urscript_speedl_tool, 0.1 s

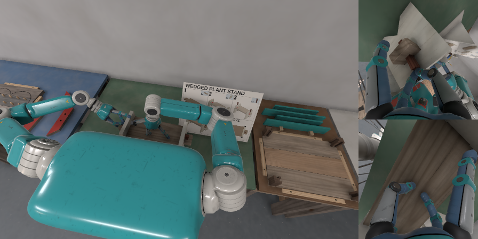R -125 741 446, -14 99 3, 41 3 91, 20, tips 0 -17 123, 95 0 110, 0 16 123, -96 0 109. L -276 714 483, 75 65 -16, 21 0 98, 0, tips 0 1 121, 76 0 122, 0 -6 123, -76 0 122. Base. Camera 878, 2 82 57, 100 -2 0

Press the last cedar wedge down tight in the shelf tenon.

speedl(in_tool([0.000, 0.000, 0.000, 0.00, 0.00, 0.00]), a=5) # right
rq_move(215) # right
set_thumb([0.000, 0.000, 0.000]) # right
set_index([0.000, 0.000, 0.000]) # right
set_middle([0.000, 0.000, 0.000]) # right
set_ring([0.000, 0.000, 0.000]) # right
speedl(in_tool([-0.029, 0.001, -0.026, 0.00, 0.00, 0.00]), a=5) # left
rq_move(255) # left
set_thumb([0.000, 0.000, 0.000]) # left
set_index([0.000, 0.000, 0.000]) # left
set_middle([0.000, 0.000, 0.000]) # left
set_ring([0.000, 0.000, 0.000]) # left
set_base([0.000, 0.000, 0.00])
